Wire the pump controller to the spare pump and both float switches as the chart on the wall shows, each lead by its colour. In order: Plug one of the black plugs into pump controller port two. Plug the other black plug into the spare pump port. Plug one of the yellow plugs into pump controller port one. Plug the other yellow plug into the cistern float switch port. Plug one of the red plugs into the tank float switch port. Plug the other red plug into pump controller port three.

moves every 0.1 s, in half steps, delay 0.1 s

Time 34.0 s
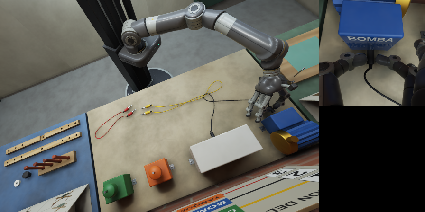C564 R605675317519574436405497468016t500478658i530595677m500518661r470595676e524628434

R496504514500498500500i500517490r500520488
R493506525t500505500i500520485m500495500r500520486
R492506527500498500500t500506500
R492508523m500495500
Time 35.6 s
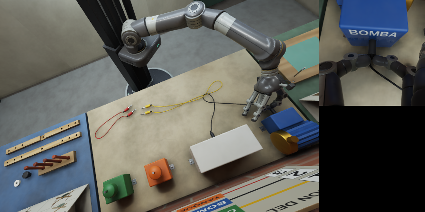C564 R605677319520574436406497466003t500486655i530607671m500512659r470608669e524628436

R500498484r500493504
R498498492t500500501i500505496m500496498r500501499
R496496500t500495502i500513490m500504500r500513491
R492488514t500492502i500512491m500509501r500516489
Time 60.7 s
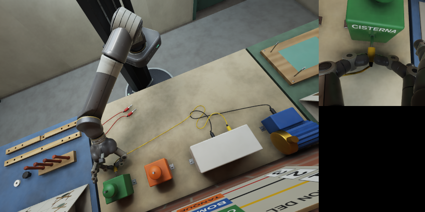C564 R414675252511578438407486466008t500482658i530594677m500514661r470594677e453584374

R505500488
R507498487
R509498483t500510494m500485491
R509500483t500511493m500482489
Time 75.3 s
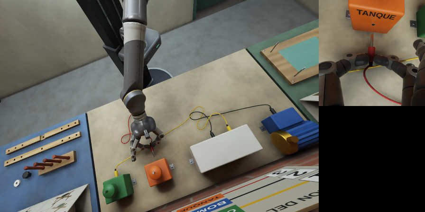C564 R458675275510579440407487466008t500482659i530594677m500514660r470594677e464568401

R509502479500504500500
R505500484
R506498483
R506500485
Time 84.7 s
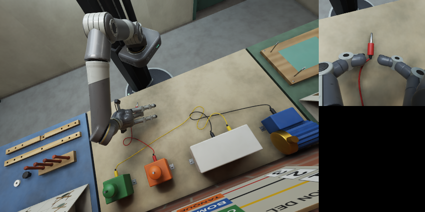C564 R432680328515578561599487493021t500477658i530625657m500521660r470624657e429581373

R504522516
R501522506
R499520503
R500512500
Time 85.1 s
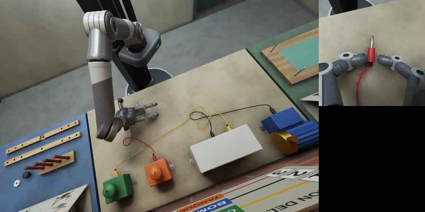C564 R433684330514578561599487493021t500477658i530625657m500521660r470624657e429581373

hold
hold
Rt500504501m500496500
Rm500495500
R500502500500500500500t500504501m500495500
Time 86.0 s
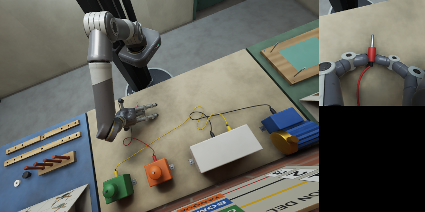C564 R432685330514578561599488493011t500482658i530625657m500515661r470624657e429581373

Rt500504497i500494505m500489494r500495505
Rt500508494i500493506m500483489r500493506
Rt500510494i500493506m500483489r500491508
Rt500511494i500492506m500482489r500491507
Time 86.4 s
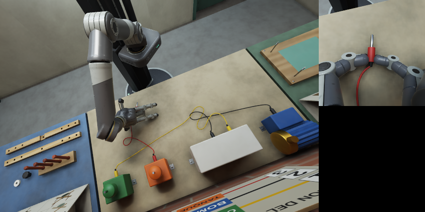C564 R432685330514578561599488493009t500482657i530620660m500514660r470621660e429581373

Ri500492506
Ri500492506r500492506
Ri500492505r500492506
Ri500492505
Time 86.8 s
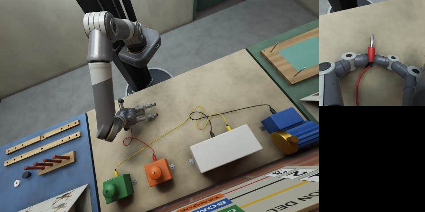C564 R433685330515578561599487493009t500482657i530612667m500514660r470617663e429581373

R498498501i500493504r500492506
R498488501i500492504
R500474500
R503454501i500494503r500495503
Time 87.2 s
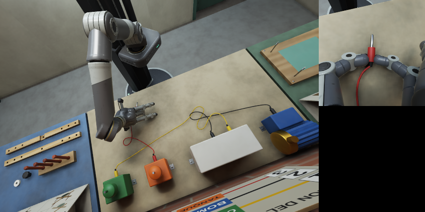C564 R432684330515578561599487493009t500482657i530603673m500514660r470613667e429581374

R504442500501504502500t500508496i500494503m500486493r500497502
R515448494500516500500t500507497i500494502m500489494
R525462488500530500500t500508496i500496501m500487493r500497502
R531474485500536500500t500507497m500488494r500498501
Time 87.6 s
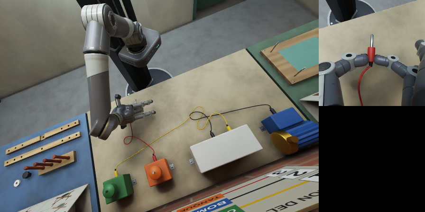C564 R435672329520578559598487484009t500482657i530594676m500514660r470608671e429576378

R533480489500538500500t500505497m500491495r500499500
R533484489500538500500t500507497m500489494
R532484487499536498500t500508496i500501500m500487493r500498501
R532482487499536498500t500509495m500485491r500495503
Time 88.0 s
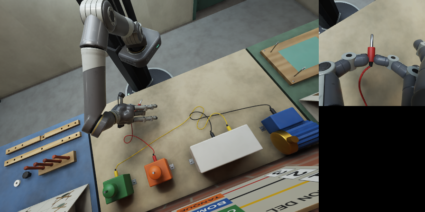C564 R443668326535578551590488457009t500482657i530593676m500514660r470606671e429574381

R533484489500538500500t500510494m500483490
R534484488499538498500t500511494m500482489
R534484488499538498500
R532484487497538499500t500512494m500481489
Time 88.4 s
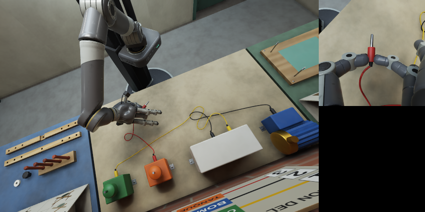C564 R450665323547578541576488436008t500482658i530595676m500514660r470601674e430571385

R533484489498536501500
R534486490500536500500
R533490489499538498500
R533490489497538499500
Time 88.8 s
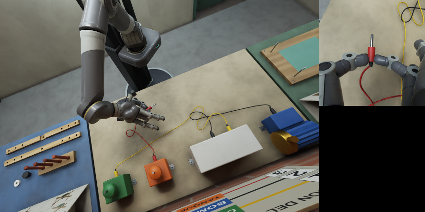C564 R457662320556578526555488417008t500482658i530594676m500514661r470601674e433566391

R533490489498536501500
R535494489498536501500
R534498488497538499500
R535498489497538499500
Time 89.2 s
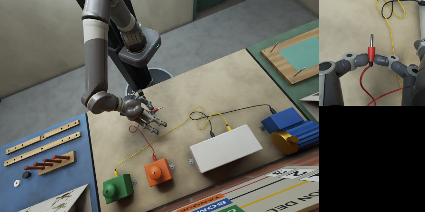C564 R466660317562579506526487404008t500482658i530594676m500514661r470600674e436561401

R535498489498536501500
R535500489498536501500
R534502488498538501500
R535504489498538501500
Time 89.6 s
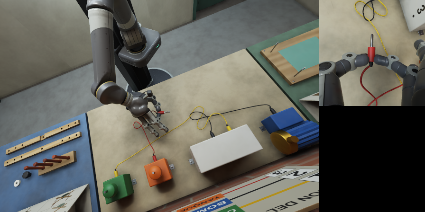C564 R473660314561579488498487401008t500482658i530594676m500514661r470600674e438557409

R535506489498536501500
R535508489498536501500
R537510488498538501500
R537512488498538501500
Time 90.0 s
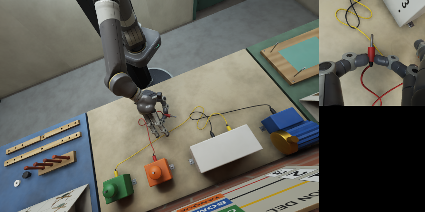C564 R481662310555579471470487406008t500482658i530594676m500514661r470600674e440555415

R537514488498536501500
R537514488498536501500
R537516488498538501500
R540516489498538501500
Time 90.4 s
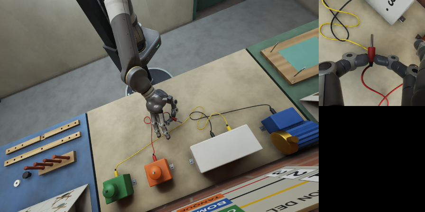C564 R488664308546579459447487416008t500482658i530594676m500514661r470600674e443555417

R539516487498536501500
R537516488498534501500
R535516489499532503500
R534516488499532503500
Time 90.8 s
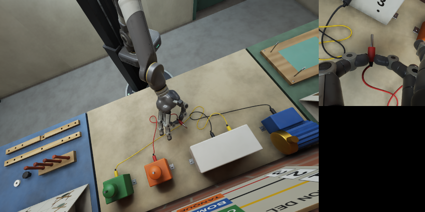C564 R496668305532579448426487434008t500482658i530594676m500514661r470600674e451556418

R536516487498534501500e590526518
R537516484498534501500e601536521
R538520481498534501500
R535522476498526501500
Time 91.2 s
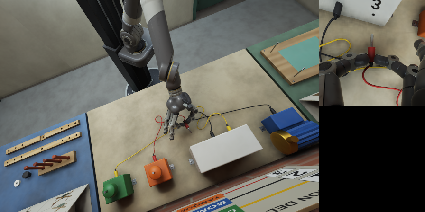C564 R503671301518579441412486455008t500482658i530594676m500514661r470600674e470562422

R524522468
R509518472498504501500
R503510485
Rt500510494m500482489
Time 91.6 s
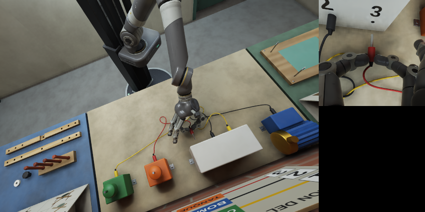C564 R508676295510579439407486467008t500482658i530594676m500514661r470600674e485571421

Rt500507496i500499501m500488493r500499500
R498500501t500505497m500490495
Ri500499500
R502498499t500506497i500500499m500489494r500498501
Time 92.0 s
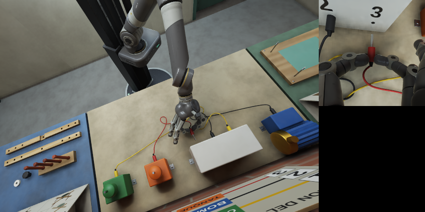C564 R508676295510579439407486467008t500482658i530594677m500514661r470599675e485571421

R506496485503500501500t500507496i500501499m500487493r500497501
R509496475504502500500
R509498475t500508496
R507498480r500498501
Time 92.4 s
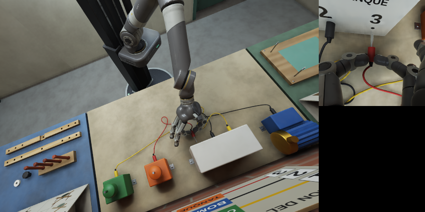C564 R510676291509580440407486467008t500482658i530595676m500514661r470596676e487574418

R505498484
R506500483
R506500485
R504500486
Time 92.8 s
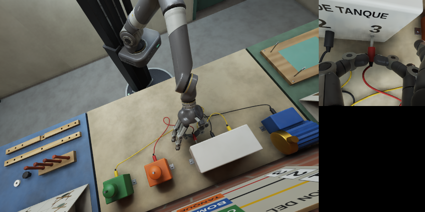C564 R511676287509580440407486467008t500482658i530595676m500514661r470595677e488576415

R505498488
R507500487
R506500483t500510495m500484491
R506498483t500511494m500481489
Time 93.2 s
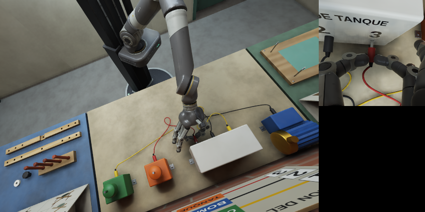C564 R512676285509580440407486467008t500482658i530595676m500514661r470595677e489577414

Rt500513493m500479487
Rt500514492m500477485
R502500495t500516490m500475483
R502500495m500473482
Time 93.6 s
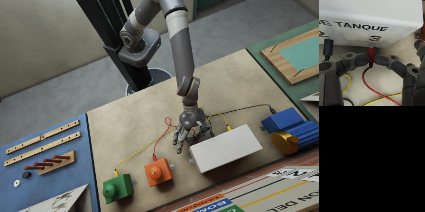C564 R512676284509580440407486467008t500482658i530595676m500514661r470595677e489578413

hold
R501500497
R500500500501500502500t500513493m500479488
Rt500504498m500492497
R500500500500500500500t500499500m500501500
Rt500498500m500502500
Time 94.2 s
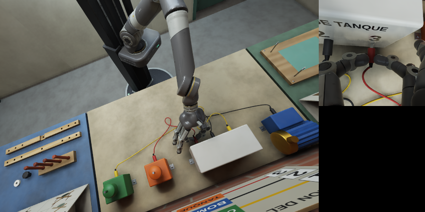C564 R512676284509580441407486467008t500482658i530595676m500514661r470595677e490578413

Rt500496500m500504500
hold
hold
Rt500500499i500512494m500502500r500512493
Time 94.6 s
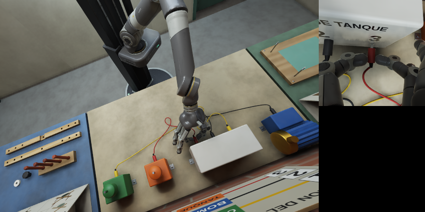C564 R512676284509580441407486467015t500479658i530595676m500517661r470595677e490578413

R499500503i500517491m500501499r500519490
R495502512500498500500t500501500i500521488r500524485
R490504524t500505500i500521485m500495499r500521485
R490506526
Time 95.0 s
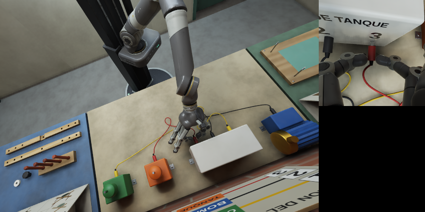C564 R511676286509580441407486466015t500479658i530613666m500518660r470616665e489577414

R492506523t500505500m500495500
Rt500501499m500498499
R497502504t500505497i500496503m500492496r500499501
R501502493t500501499i500501500m500498499r500501499
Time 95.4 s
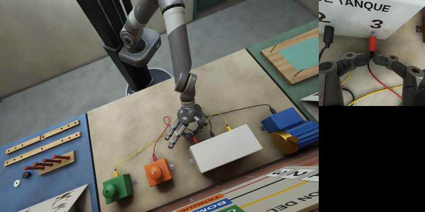C564 R510677290510580441407486466007t500483658i530624657m500513660r470623658e487575416

R504500486t500504497i500496504m500493497r500498501
R508500482t500507496i500494505m500489494r500495504
R508500477t500507497r500492507
R510498474t500504499i500492506m500492496r500492506
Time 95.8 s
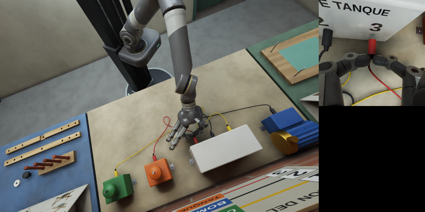C564 R511677287509580441407486466003t500485655i530618663m500511658r470615665e488576414

R511498471i500492506r500494504
Ri500492505r500495503
Ri500492505m500492497r500495503
Ri500492505r500494504
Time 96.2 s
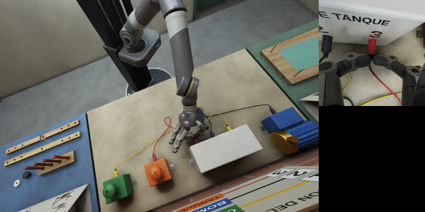C564 R512677285509580441407486466003t500486655i530610668m500511659r470609669e489578413

Ri500492505r500493504
Ri500493504
R502500495t500500501i500502499m500496498r500503498
R499498503t500497502i500515490m500502500r500514491
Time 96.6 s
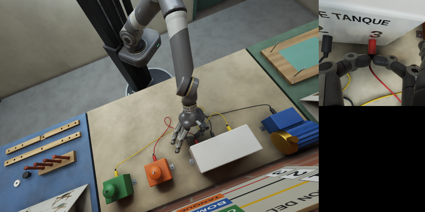C564 R512677285510580441407486466003t500486655i530601673m500511659r470602673e489578413

R494490517t500486502m500514501r500516489
R486478533t500477503i500516489m500525501r500513490
R480462550t500470509i500512490m500531514r500511491
R477450561501500497500t500471518m500529518r500508493
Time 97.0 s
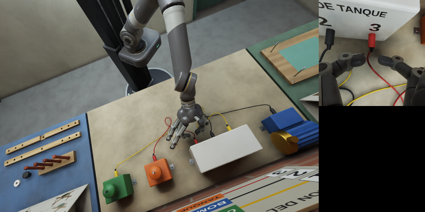C564 R510674290510580441407486466032t500472658i530619662m500527660r470618663e487574417

R475438567503500496500t500471516m500528515
R474428568503500494500t500479511i500505496m500518507
R475424567505500493500t500488504i500505496
R477424561505500493500e419456557
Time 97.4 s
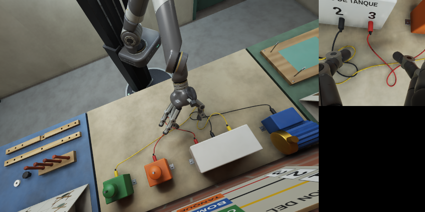C564 R504659305514580441407491466095t500440676i530621661m500558678r470624657e476563431

R481438548505500493500i500503497
R485452534503500494500
R489458529504500495500
R490460531504502495500
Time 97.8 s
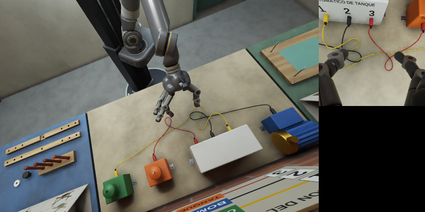C564 R501647315518580443406497465100t500437676i530624657m500560678r470624657e460555441

R488464527503502496500
R491472521501500497500e482496526
hold
R501496502
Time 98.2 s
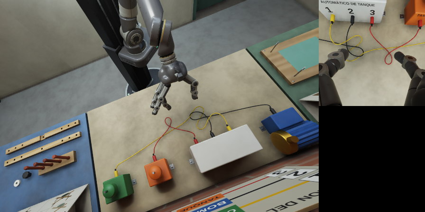C564 R498640321521580444406500465099t500438676i530625657m500560678r470624657e452553447

hold
hold
hold
hold
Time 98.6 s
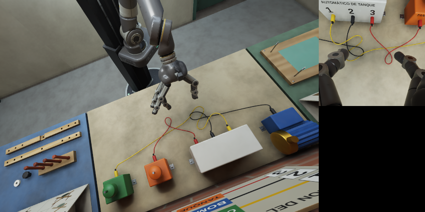C564 R499640321520581444406500465099t500438676i530625657m500560678r470624657e453553447

hold
hold
hold
hold
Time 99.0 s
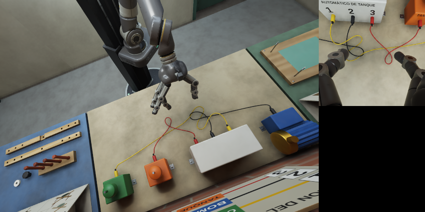C564 R499640320520581444406500465099t500438676i530625657m500560678r470624657e453553447

hold
hold
hold
hold
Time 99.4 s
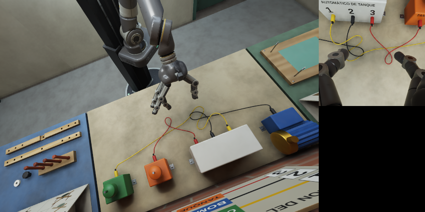C564 R499640320520581444406500465099t500438676i530625657m500560678r470624657e453553447

done
